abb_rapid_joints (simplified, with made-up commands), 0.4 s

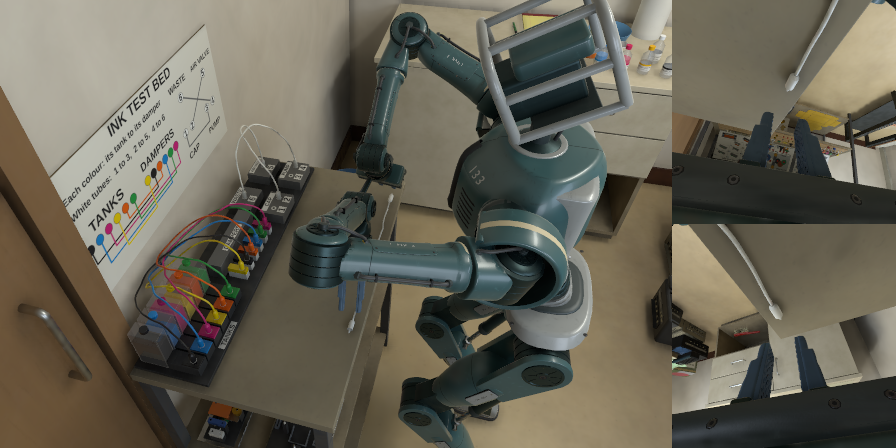R joints 113 22 -129 120 100 -90 5, 332 -207 76, -8 -58 -81, 99 -14 0, 25. L joints 106 24 -121 120 97 -98 9, 325 195 73, -7 59 -81, -99 -13 0, 25. Torso joints 358. Base. Camera 142 836 986, 22 -67 -71, -96 -28 -3
T_ROB_R: MoveAbsJ [113.2,21.9,-128.7,120.2,99.9,-90.3,5.5], v10, fine, tool0;
T_ROB_R: g_MoveTo 24.8;
T_ROB_L: MoveAbsJ [106.0,23.6,-121.2,120.5,96.7,-97.5,8.8], v10, fine, tool0;
T_ROB_L: g_MoveTo 24.7;
Set_torso [357.8];
Set_base [0.0,0.0,0.0];

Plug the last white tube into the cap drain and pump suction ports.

T_ROB_R: MoveAbsJ [109.3,15.0,-132.2,121.1,95.1,-93.7,7.4], v80, fine, tool0;
T_ROB_L: MoveAbsJ [102.7,15.1,-124.7,118.9,94.4,-101.1,10.0], v100, fine, tool0;
Set_base [-0.2,0.1,0.0];
